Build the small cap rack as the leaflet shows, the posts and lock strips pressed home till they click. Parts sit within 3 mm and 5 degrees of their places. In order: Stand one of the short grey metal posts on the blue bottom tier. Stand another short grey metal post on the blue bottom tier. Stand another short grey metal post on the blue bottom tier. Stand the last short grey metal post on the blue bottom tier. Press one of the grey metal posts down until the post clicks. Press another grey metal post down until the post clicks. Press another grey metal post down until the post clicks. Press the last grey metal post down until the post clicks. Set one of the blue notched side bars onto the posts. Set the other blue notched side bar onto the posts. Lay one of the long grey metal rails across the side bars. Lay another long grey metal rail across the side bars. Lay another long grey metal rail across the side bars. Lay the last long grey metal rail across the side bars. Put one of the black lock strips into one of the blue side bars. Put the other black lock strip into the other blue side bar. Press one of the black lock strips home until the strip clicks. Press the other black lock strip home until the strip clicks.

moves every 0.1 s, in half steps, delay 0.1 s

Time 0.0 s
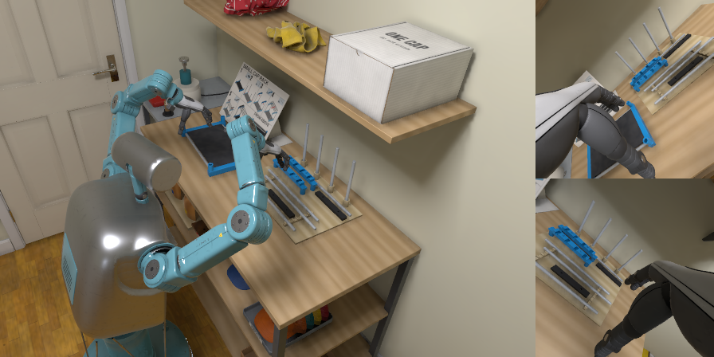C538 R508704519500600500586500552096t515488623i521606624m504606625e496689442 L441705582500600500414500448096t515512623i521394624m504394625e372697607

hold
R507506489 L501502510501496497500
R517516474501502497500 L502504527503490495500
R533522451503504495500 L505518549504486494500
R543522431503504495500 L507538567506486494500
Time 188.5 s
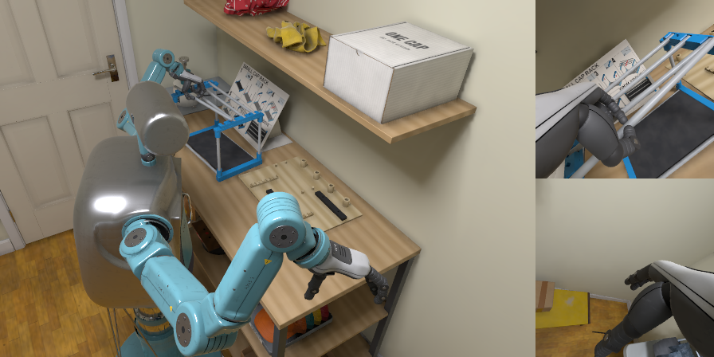C538 R540652363509600500600491499096t515488623i521606624m504606625e479669356 L432711648508599488417500445001t521466607i519444608m506455563e379709596

L500502500499506498500
hold
L500500500500502500500
hold
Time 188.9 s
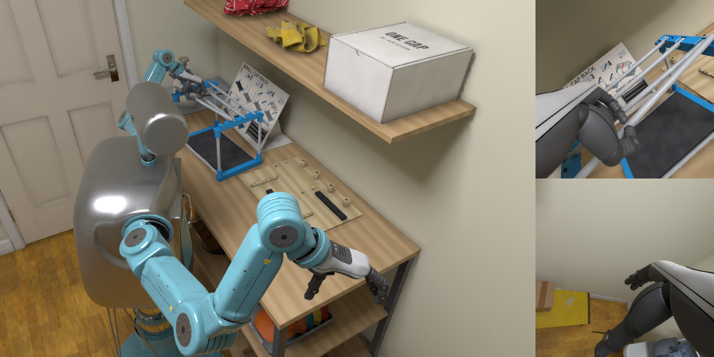C538 R540652363509600500600491499096t515488623i521606624m504606625e479669356 L433711648508599487415501448001t521466607i519444608m506455563e379709597

hold
L500500500498504501500
L500502500498510501500
L500504500499516498500e494488500
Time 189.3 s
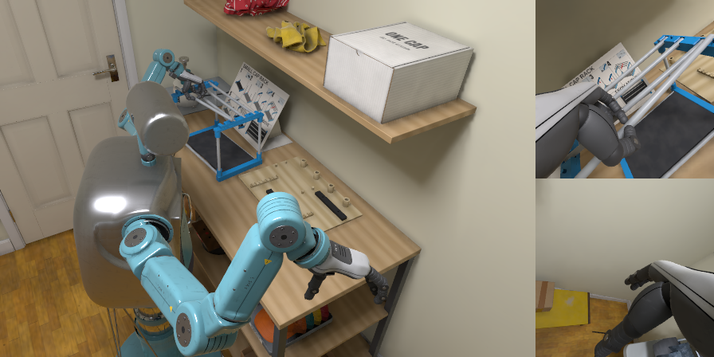C538 R540652363509600500600491499096t515488623i521606624m504606625e479669356 L433711648508599486413500451001t521466607i519444608m506455563e380708597

L500504500499518496500
L498504501499516498500
L501502502499512498500
hold
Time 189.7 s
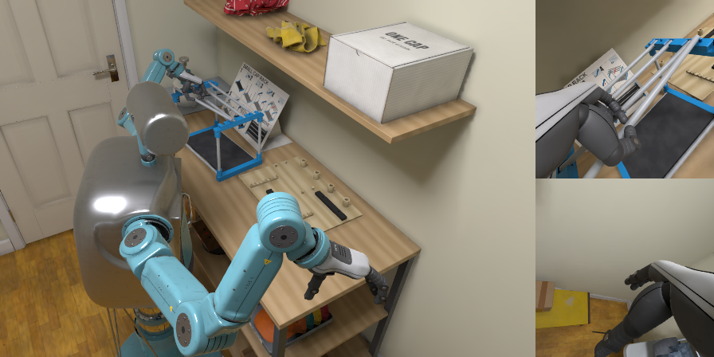C538 R540652363509600500600491499096t515488623i521606624m504606625e479669356 L433712648508598485408501460002t521467607i519444608m506455563e380706597

Lt496491495
L497500499500502500500
hold
hold
L500500500500508500500
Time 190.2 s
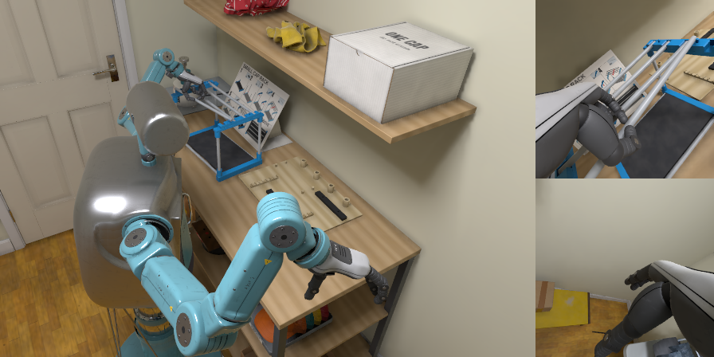C538 R540652363509600500600491499096t515488623i521606624m504606625e479669356 L433712648508598484408501461002t521467607i519444608m506455563e380706598

L500500500500516500500
L500500500500520500500
L500498500500518500500e502482506
hold
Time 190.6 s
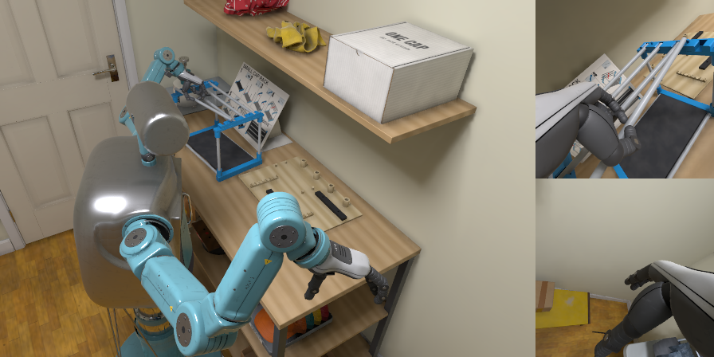C538 R540652363509600500600491499096t515488623i521606624m504606625e479669356 L433712648507598484404502470002t521467607i519443609m506455563e381705599

L500500500502504499500
hold
L500500500500502500500t495491494
hold
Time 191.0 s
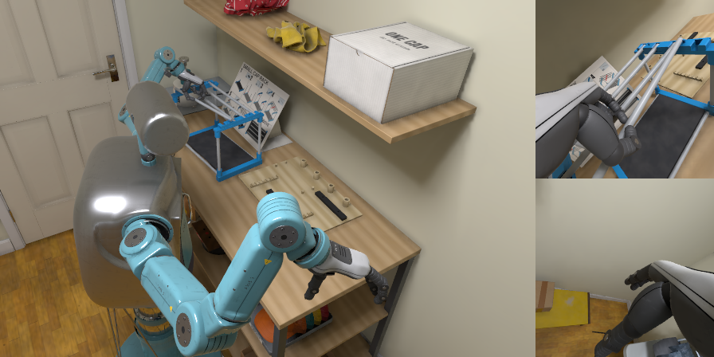C538 R540652363509600500600491499096t515488623i521606624m504606625e479669356 L433712648506599484404502473002t522467607i519443609m506455563e380704599

hold
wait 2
L497500499
Lt494491494i502511493
hold
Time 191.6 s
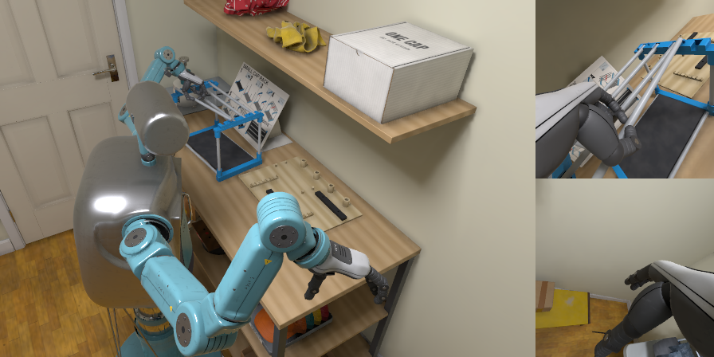C538 R540652363509600500600491499096t515488623i521606624m504606625e479669356 L433712648506599484404502473003t522467607i519443609m506455563e380704599

hold
L500500500503504503500
L498502501508508506500
L498506501508508506500t501493498i500508495
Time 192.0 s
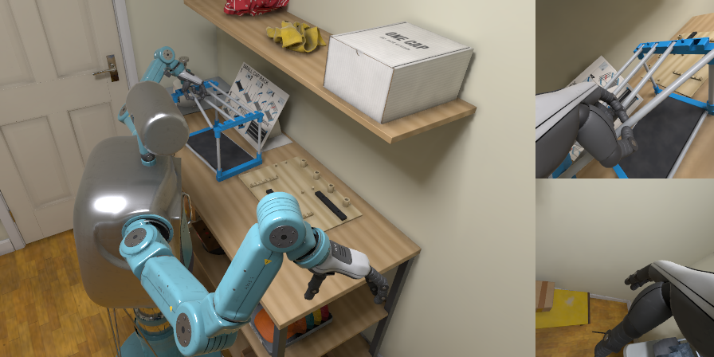C538 R540652363509600500600491499096t515488623i521606624m504606625e479669356 L432712648505599485404501474000t515465605i521445608m506455563e380703599

L498510501506506506500
L499514503
L501514502
L500512500
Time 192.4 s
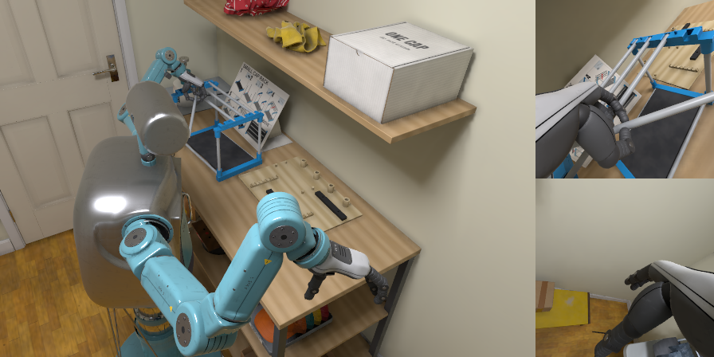C538 R540652363509600500600491499096t515488623i521606624m504606625e479669356 L432715649500599489402498478000t514465606i521445608m506455563e380704598

L499508498502500499500t503495498i500506496
L500504500t501498499i500502499
L500502500t500501500i500499500
Li500499500
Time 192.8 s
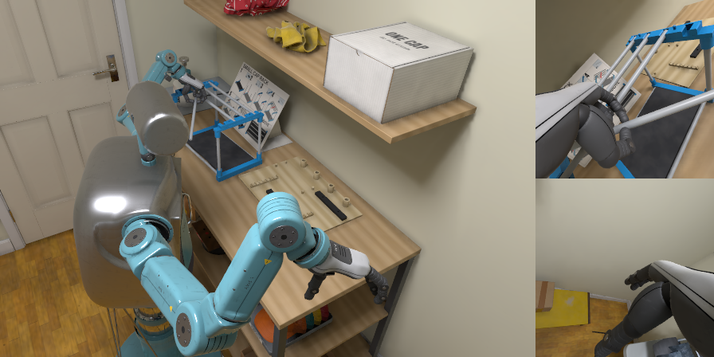C538 R540652363509600500600491499096t515488623i521606624m504606625e479669356 L432716649501600490402499478000t514465606i520444608m506455563e379704598

Lt499502500i500498500
Lt500505500i499494500m500501502
Lt501508501i498491500m500501506
Lt503505501
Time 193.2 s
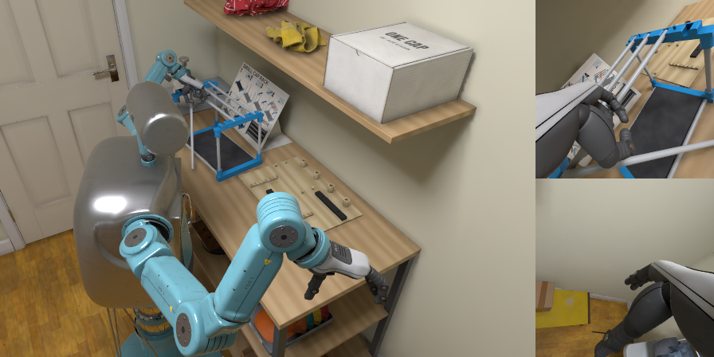C538 R540652363509600500600491499096t515488623i521606624m504606625e479669356 L432716649501600490402499478006t514469606i520440608m506456564e379704598

Lt503502500i498496500m500500506
Lm500500506
hold
hold
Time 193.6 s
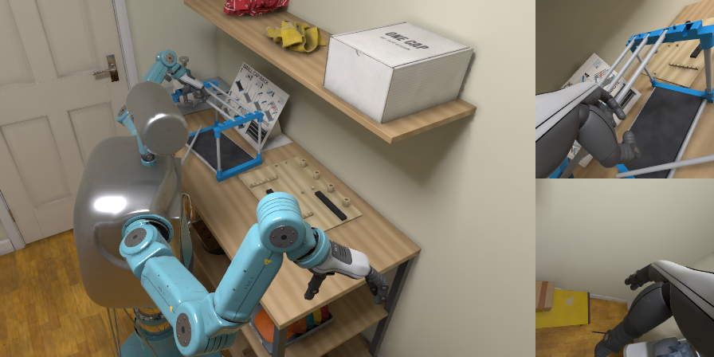C538 R540652363509600500600491499096t515488623i521606624m504606625e479669356 L432716649501600490402499478012t517473606i518434608m506457571e379704598

hold
Lm500500501
hold
hold
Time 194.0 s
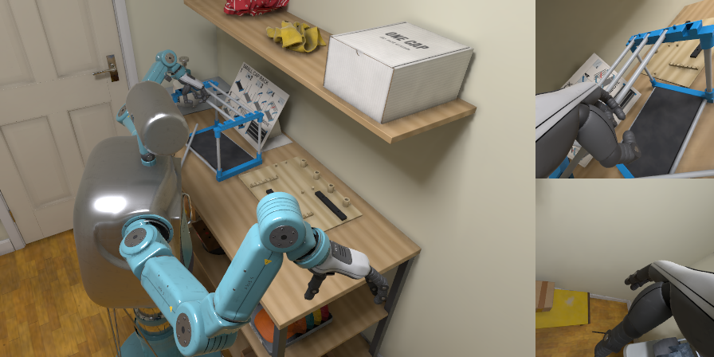C538 R540652363509600500600491499096t515488623i521606624m504606625e479669356 L432716649501600490402499478012t517472606i518434608m506457574e379704598

hold
hold
hold
hold
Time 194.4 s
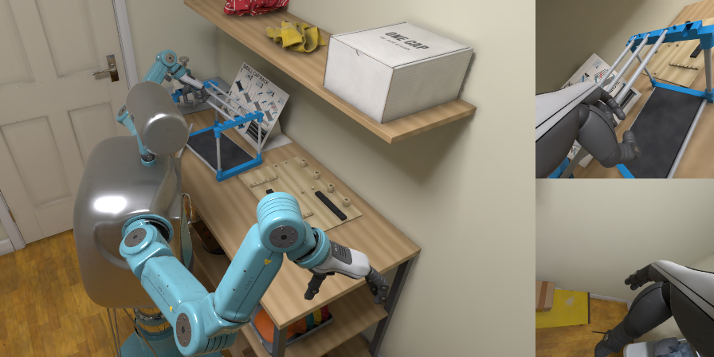C538 R540652363509600500600491499096t515488623i521606624m504606625e479669356 L432716649501600490402499478012t517472606i518434608m506457574e379704598

hold
hold
hold
hold
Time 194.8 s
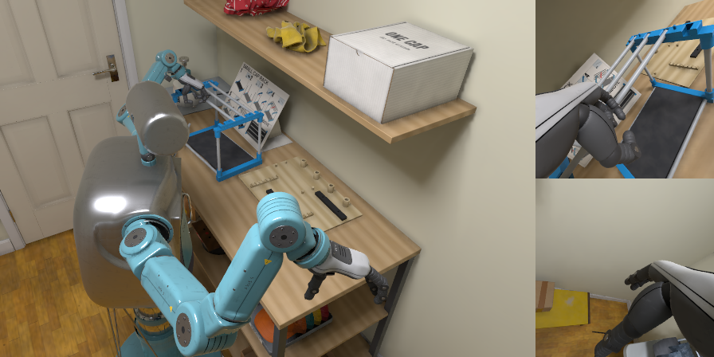C538 R540652363509600500600491499096t515488623i521606624m504606625e479669356 L432716649501600490402499478012t517472606i518434608m506457574e379704598

hold
L500482500
L500464500
L504450499e506468511
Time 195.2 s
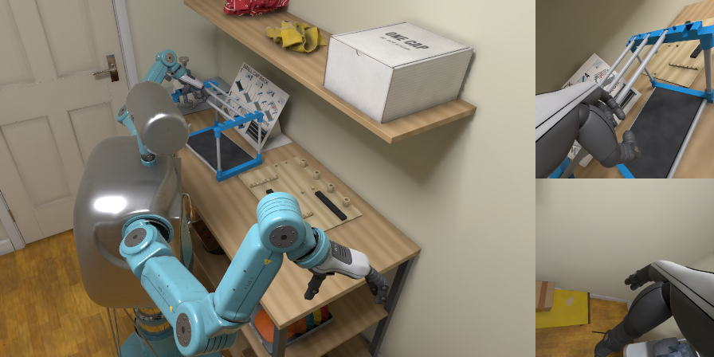C538 R540652363509600500600491499096t515488623i521606624m504606625e479669356 L432714649501600490402499478012t517472606i518434608m506457574e380703599

L508446499e503460510
L514450498e506460511
L515462495e504472507
L511480494e506488504
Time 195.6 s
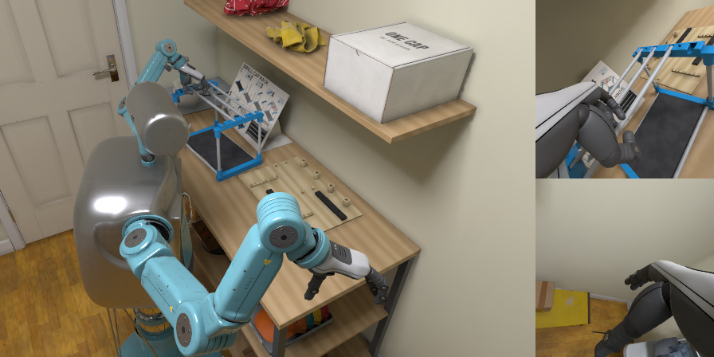C538 R540652363509600500600491499096t515488623i521606624m504606625e479669356 L433704648501600490402499478012t517472606i518434608m506457574e381696600

Le501496502
L500500500
hold
hold
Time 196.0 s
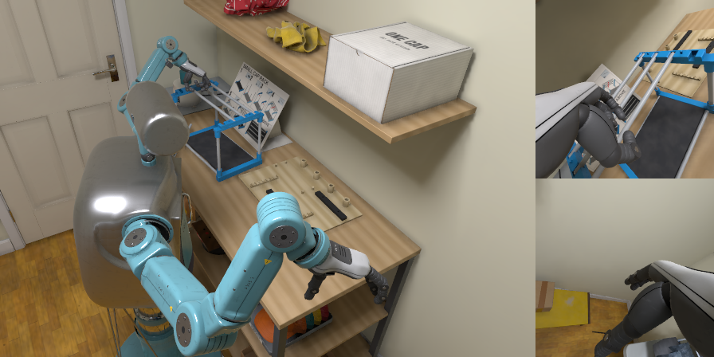C538 R540652363509600500600491499096t515488623i521606624m504606625e479669356 L435702648501600490402499478012t517472606i518434608m506457574e381695601

hold
hold
hold
Lt501500501i499499501
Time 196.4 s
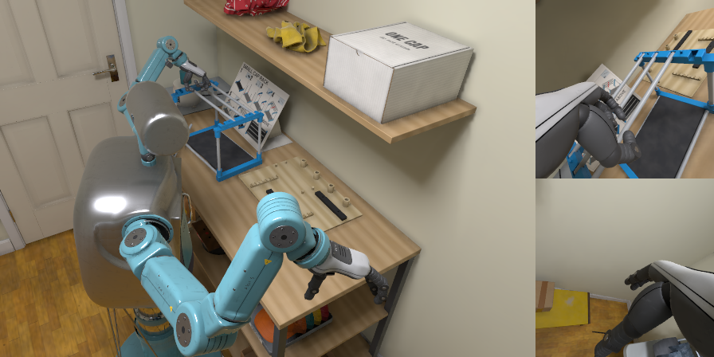C538 R540652363509600500600491499096t515488623i521606624m504606625e479669356 L435702648501600490402499478012t517472606i518434608m506457574e381695601

Lt501505507i499492509m499499509
Lt501519517i498478517m498488533
Lt499528517i502468514m497459547
Lt499532509i502471506m498446539
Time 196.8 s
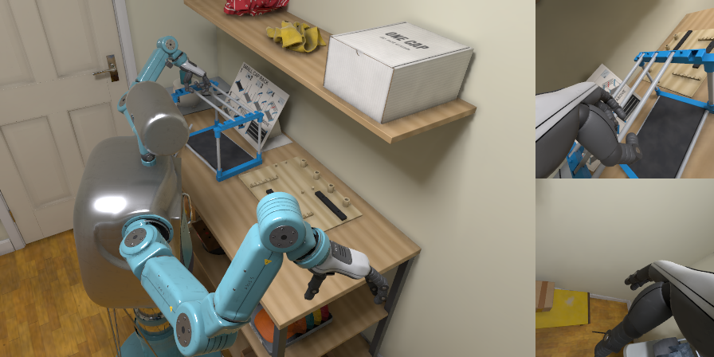C538 R540652363509600500600491499096t515488623i521606624m504606625e479669356 L435702648501600490402499478033t518484619i516418623m505453597e381695601

Lt498522501i504486501m499454518
Lt498512498i504493499m501472503
Lm501487499
hold
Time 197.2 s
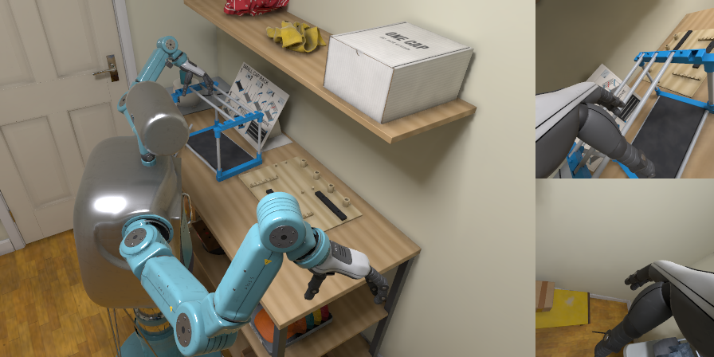C538 R540652363509600500600491499096t515488623i521606624m504606625e479669356 L435702648501600490402499478096t516510624i520396625m504400626e381695601

hold
Lm500499500
B497500500
B488501500
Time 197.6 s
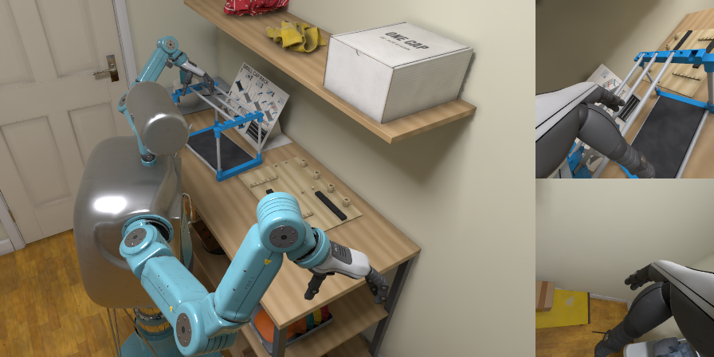C538 R540652363509600500600491499096t515488623i521606624m504606625e479669356 L435702648501600490402499478096t515512623i521394624m504394625e381695601

B474503500
B461505500
B451506500
B444507500
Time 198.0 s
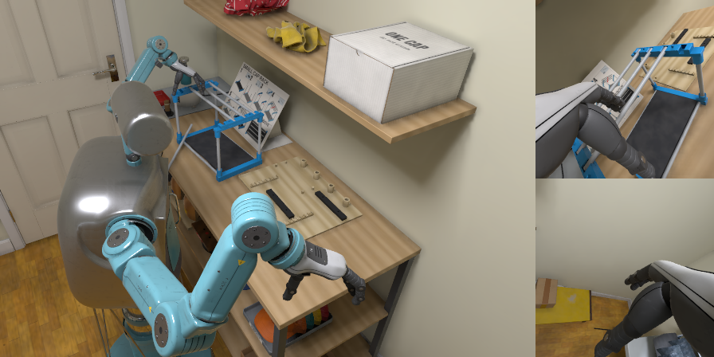C538 R527652363508600500600492499096t515488623i521606624m504606625e469669356 L422702647501600490402498478096t515512623i521394624m504394625e371695600

B441507500
B442507501
B447506501
B455505500
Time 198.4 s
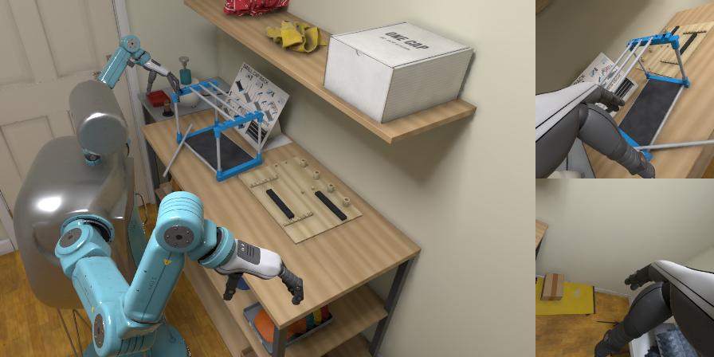C538 R498652362509600500600491499096t515488623i521606624m504606625e438669355 L392702646501600490403499478096t515512623i521394624m504394625e339695599

B466504500
B479503500
hold
hold
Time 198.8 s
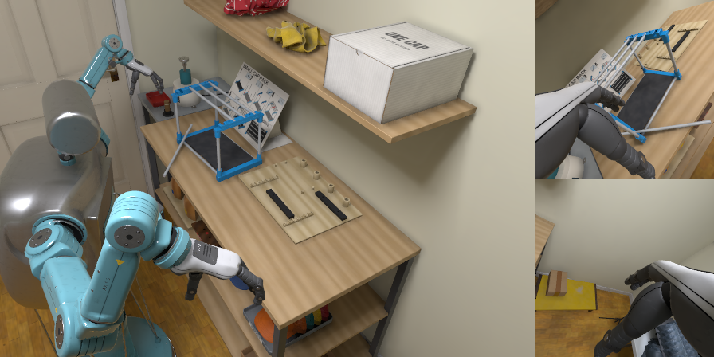C538 R487652361509600500600491499096t515488623i521606624m504606625e427669354 L381702646501600490403499478096t515512623i521394624m504394625e329695599

hold
hold
hold
hold
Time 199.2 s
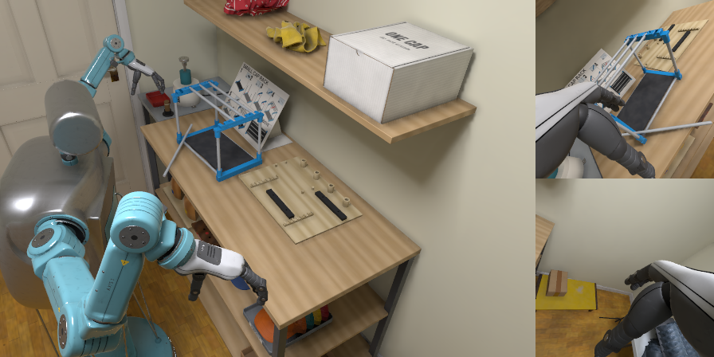C538 R488652361509600500600491499096t515488623i521606624m504606625e428669354 L383702646501600490403499478096t515512623i521394624m504394625e329695599

hold
hold
hold
L511524503502504499500t500497501i500503501m500504500
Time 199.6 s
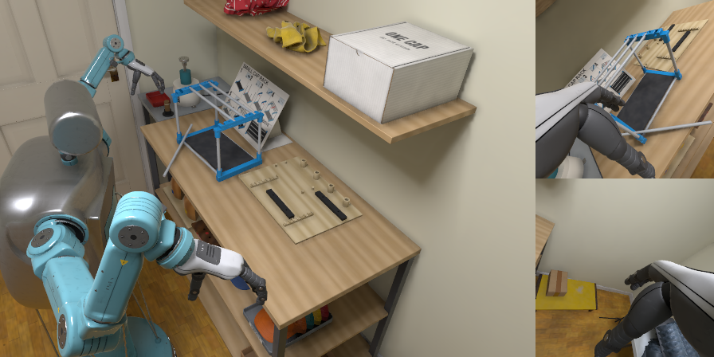C538 R488652361509600500600491499096t515488623i521606624m504606625e428669354 L383702646501600490403499478096t515512623i521394624m504394625e329695599

L523550505504508501500t500492501i500509501m500509500
L533574506507512502500t500489501i500511501m500512500
L538586507509514501500t500488500i500512500m500512500
L542594507508516499500t500488500i500511500m500512500
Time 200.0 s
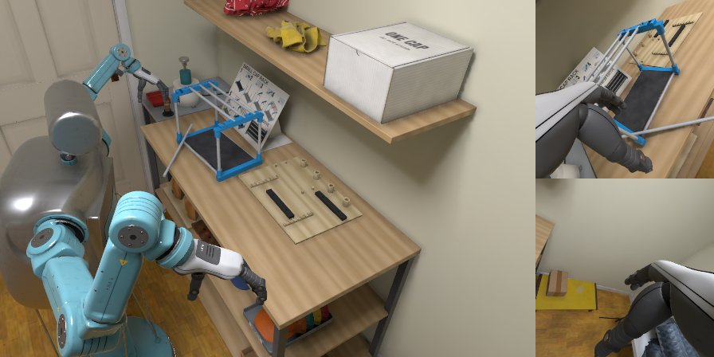C538 R488652361509600500600491499096t515488623i521606624m504606625e427669354 L388713647499600494401498484083t515503624i521405626m504404625e328697598

L542596505510516499500t500488500i500511500m500512500e501524496
L539598504510518499500t500486500i500511500m500512500e505528496
L539596502510518499500t500488500i500511500m500512500
L538596500510518499500t500489500i500512500m500512500
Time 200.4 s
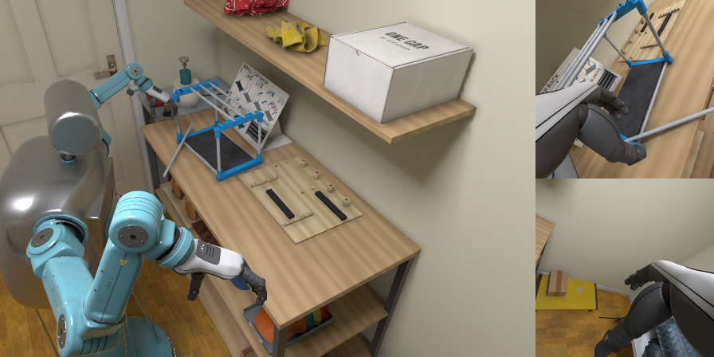C538 R488652361509600500600491499096t515488623i521606624m504606625e427669354 L397736648499600502400499498050t515485624i521421626m504421625e329702597

L535598499512520498500t500491500i500512500m500512500
L531598498512520498500t500491500i500512500m500511500
L525596498512520498500t500491500i500506500m500505500e518524505
L518580498512518498500t500497500i500504500m500504500
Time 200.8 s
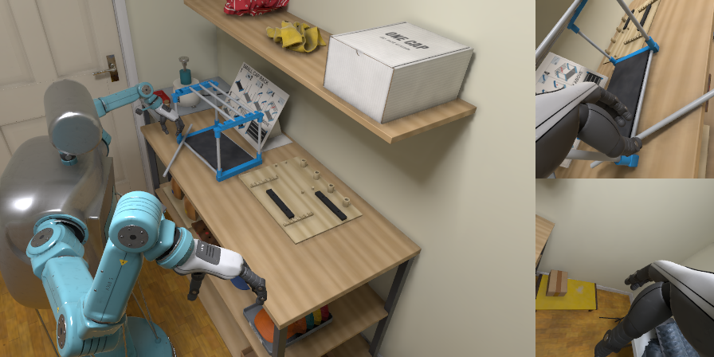C538 R488652361509600500600491499096t515488623i521606624m504606625e427669354 L404757648501600510401499513025t515475625i521434626m504434625e332706598

L510560499510516497500t500496500
L504532499t500497499i500504499
Lt500498500i500501500
L500500500500500500500t500499500
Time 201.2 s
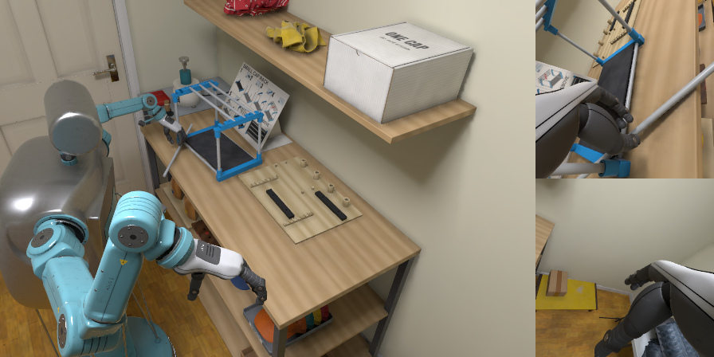C538 R488652361509600500600491499096t515488623i521606624m504606625e428669354 L406765648503599514402500520020t515471624i521436626m504436625e334708598

hold
Li500499500
hold
hold
hold
L502500499
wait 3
L504506499
L507516496
L508528493
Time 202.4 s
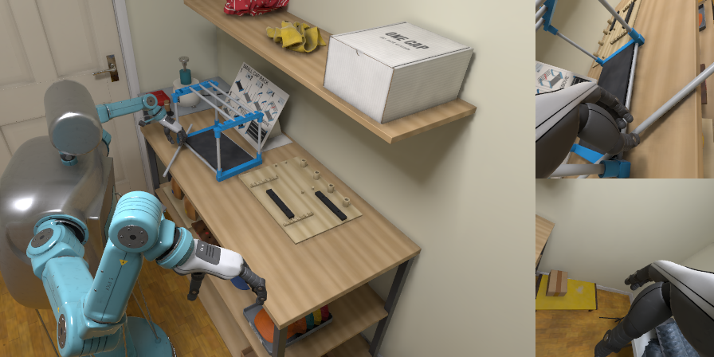C538 R488652361509600500600491499096t515488623i521606624m504606625e428669354 L406766648503599514402500520020t515471624i521436626m504436625e334708598

L507536496
L504534499
L500522500
L500510500
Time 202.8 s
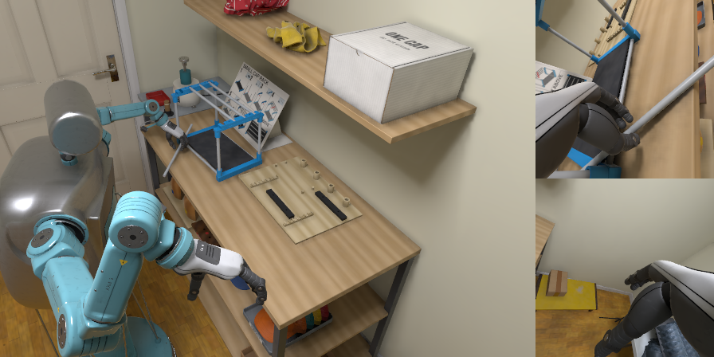C538 R488652361509600500600491499096t515488623i521606624m504606625e428669354 L407772647503599514402500520020t515471624i521436626m504436625e335710599

hold
hold
Lt500497500i500504500m500503500
Lt500495500i500506500m500505500
Lt500495500i500506500m500505500
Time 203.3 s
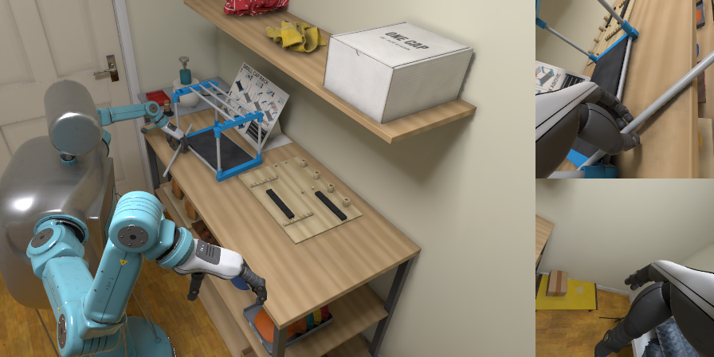C538 R488652361509600500600491499096t515488623i521606624m504606625e428669354 L408774647503599514402500520017t515469624i521437626m504437625e336710598

Lt500495500i500506500m500505500
Lt500496500i500506500m500505500
Lt500499500i500502500m500501500
Lt500492498i499505498m500502499
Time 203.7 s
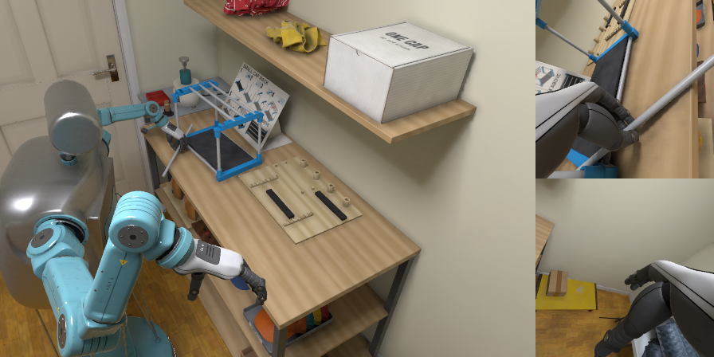C538 R488652361509600500600491499096t515488623i521606624m504606625e428669354 L408774647503599514402500520009t515466625i522443626m504442626e336710598

Lt501485495i499509496m500504498
Lt502480493i499512495m500506497
L503494495
L507486489t502481493i499513495m500507497
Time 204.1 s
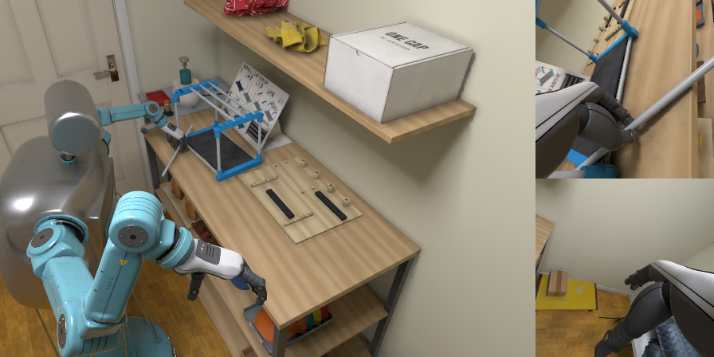C538 R488652361509600500600491499096t515488623i521606624m504606625e428669354 L407774647503599514402500520006t515465624i521444626m504442626e336710598

L509482489
L509484489
L506490492
L501496497
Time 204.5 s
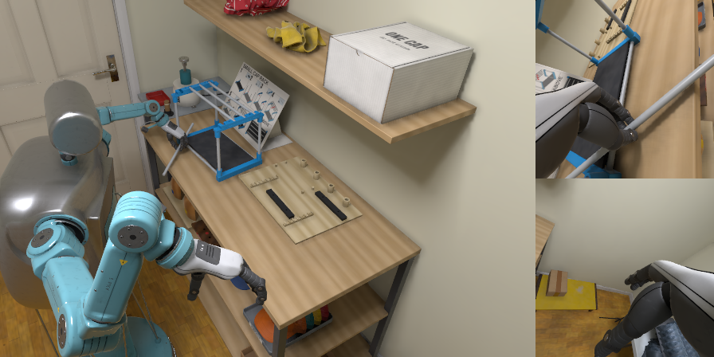C538 R488652361509600500600491499096t515488623i521606624m504606625e428669354 L409770645503599514402500520006t515464624i521444626m504443625e334709598

hold
hold
hold
L513496481500498500500
L524494463
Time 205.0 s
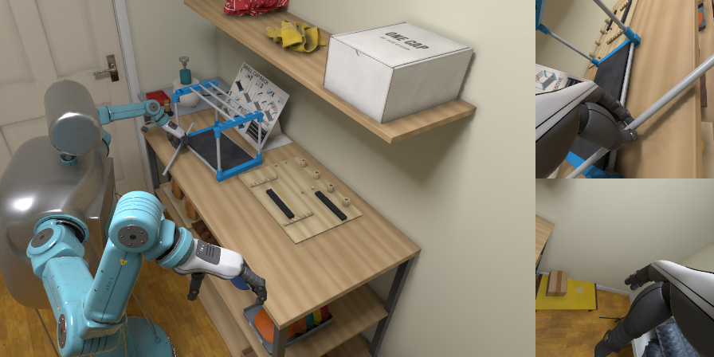C538 R488652361509600500600491499096t515488623i521606624m504606625e428669354 L409770645503599514402500520006t515464624i521444626m504443625e334709598

L528490451500496500500e487500494
L529488448499494498500
L533480441497488497500
L538472435497482497500
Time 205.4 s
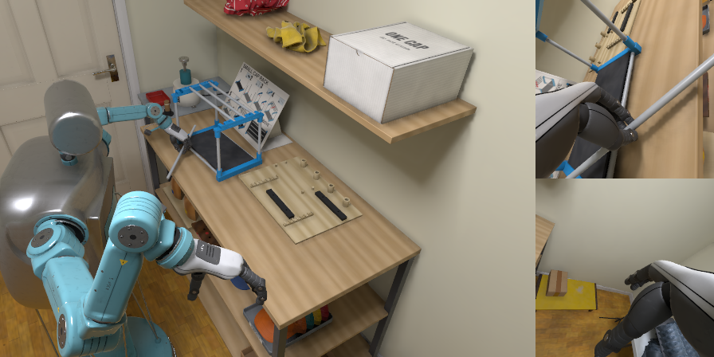C538 R488652361509600500600491499096t515488623i521606624m504606625e428669354 L415768636503599514401500517006t515464624i521444626m504443625e332708597

L533466441497476497500e485492494
L526464451496468495500
L520464464494464494500
L515464470494464494500
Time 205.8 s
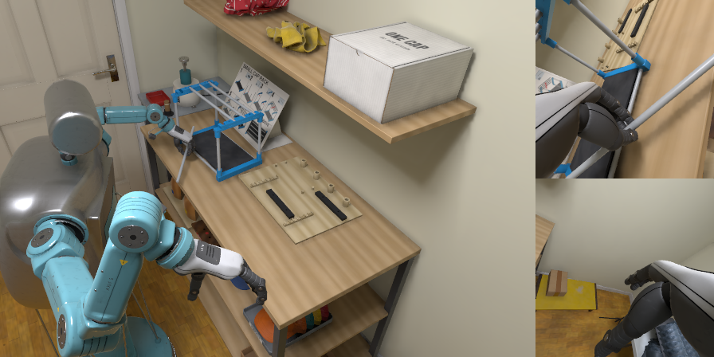C538 R488652361509600500600491499096t515488623i521606624m504606625e427669354 L422761623503599512400503496006t515464624i521444626m504443625e328706596

L513458477494462494500
L511450482494462494500e499510496
L507440489496462493500e501512497
L504430499496462493500e507506502
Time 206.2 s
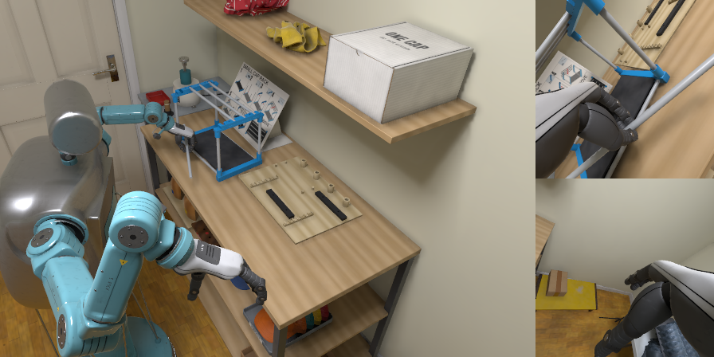C538 R488652361509600500600491499096t515488623i521606624m504606625e427669354 L424753618504599510404507473006t515464624i521444626m504443625e328707595

L497420509494464494500e510500505
L493408517494466496500e512492511
L489400518497474497500e520488515
L489396516499480496500e522486516
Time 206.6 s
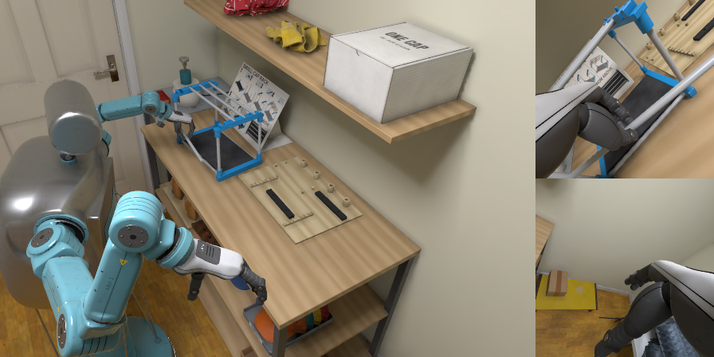C538 R488652361509600500600491499096t515488623i521606624m504606625e427669354 L424733620507599508416510446006t515464624i521444626m504443625e330707597

L495394518499486498500e533476523
L507398523497490499500e543462530
L525412532498494501500e550458532
L540432544e556454530
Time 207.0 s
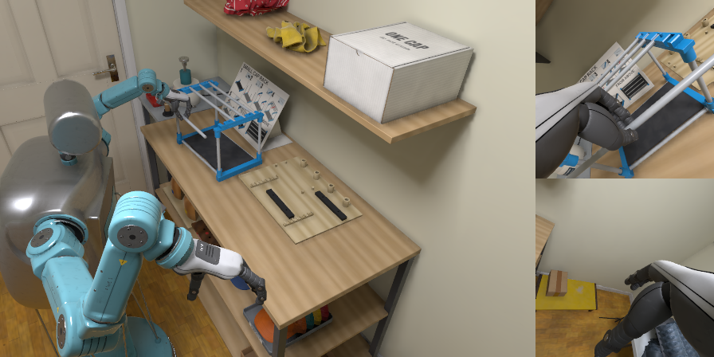C538 R488652361509600500600491499096t515488623i521606624m504606625e427669354 L423714624508599507422511439006t515464624i521444626m504443625e336702601

L550460551e554458524
L557488553
L553508546
L543518536
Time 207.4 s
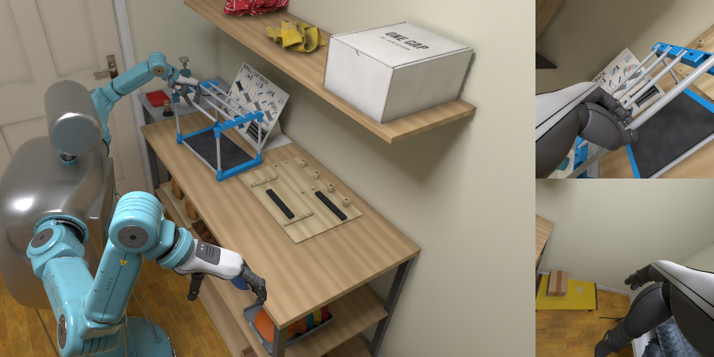C538 R488652361509600500600491499096t515488623i521606624m504606625e428669354 L435705635507600506422509438006t515464624i521444626m504443625e349692607

L524516522
hold
L500502500
L499500498501498497500
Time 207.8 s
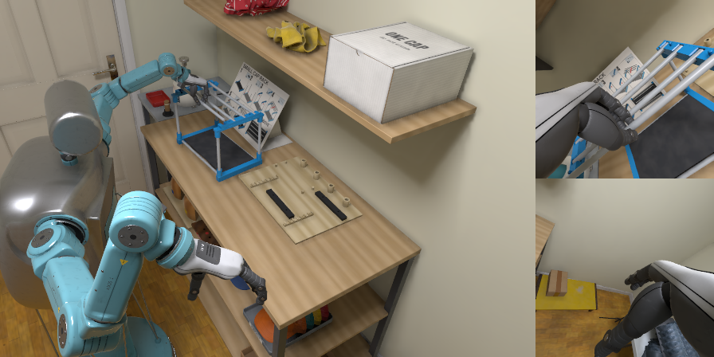C538 R488652361509600500600491499096t515488623i521606624m504606625e428669354 L439707639507600507422510438006t515464624i521444626m504443625e351691607

hold
hold
hold
L500504500
L499508498
